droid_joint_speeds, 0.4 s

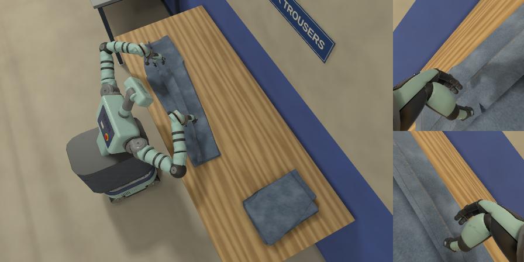R joints 118 92 -49 128 127 -109 94, 528 -210 77, -5 -1 -100, 99 14 -5, 40, tips 13 13 104, 18 66 105, 4 66 105. L joints -32 112 92 118 121 -97 78, 536 308 75, -3 0 -100, -100 -1 3, 40, tips 13 -13 105, 18 -65 105, 3 -66 105. Torso joints 7. Base. Camera 232 -1025 1710, 17 41 -90, 90 -43 -3

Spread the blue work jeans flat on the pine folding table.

[0.21, -0.41, -0.17, -0.03, -0.14, -0.17, 0.44, 0.50, 0.000, 0.000, 0.000, 0.000, 0.000, 0.000, 0.000, 0.000, 0.000, 0.04, 0.20, -0.03, 0.00, -0.10, 0.03, 0.20, 0.50, 0.000, 0.000, 0.000, 0.000, 0.000, 0.000, 0.000, 0.000, 0.000, 0.000, 0.000, 0.000, 0.000]
